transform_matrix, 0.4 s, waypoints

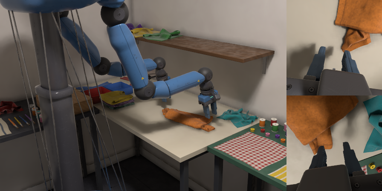R 524 -393 78, 20 -5 -98, 95 -24 21, 36. L 564 -58 78, 21 -4 -98, -97 -11 -20, 36. Base. Camera -813 -1255 766, 66 67 -34, 70 -72 -5
right matrix: 0.242 0.949 0.201 0.524 0.970 -0.237 -0.048 -0.393 0.002 0.207 -0.978 0.078; gripper: 0.036
left matrix: 0.103 -0.973 0.206 0.564 -0.993 -0.113 -0.037 -0.058 0.059 -0.201 -0.978 0.078; gripper: 0.036
base: 0.000 0.000 0.000

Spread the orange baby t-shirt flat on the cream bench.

right matrix: 0.014 0.963 0.269 0.583 0.999 0.000 -0.052 -0.371 -0.050 0.270 -0.962 0.082
left matrix: -0.016 -0.963 0.269 0.589 -0.998 0.002 -0.055 -0.079 0.053 -0.270 -0.961 0.081
base: 0.000 0.000 -0.001
